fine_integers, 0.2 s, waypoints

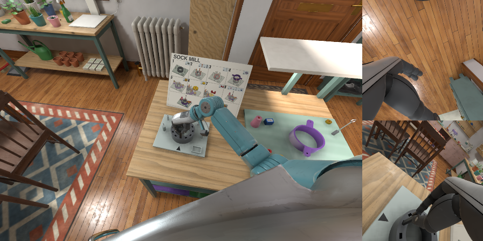R 452 -158 901, 2 2 -100, 61 79 3, 0, tips 15 37 124, 16 57 125, 6 45 62. L -258 381 718, -95 20 -25, -27 -9 96, 96, tips 15 12 123, 21 -106 124, 4 -106 125. Base. Head -21 54. Camera 96 -26 1505, 55 -21 -81, -36 -93 0
45151,-15847,90136,10098,29631,362,0,1529,3679,12389,1627,5652,12509,647,4480,6241,-25830,38125,71798,13968,-14922,-13069,9600,1521,1198,12310,2118,-10567,12424,410,-10621,12529,0,0,0,-3641,9422

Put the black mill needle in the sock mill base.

45151,-15847,89736,10100,29631,362,35,1617,4930,11983,1800,4560,12114,641,4425,6297,-25842,38143,71716,13957,-14846,-13150,9600,1521,1198,12310,2118,-10567,12424,410,-10621,12529,-30,-26,-3,-3636,9421
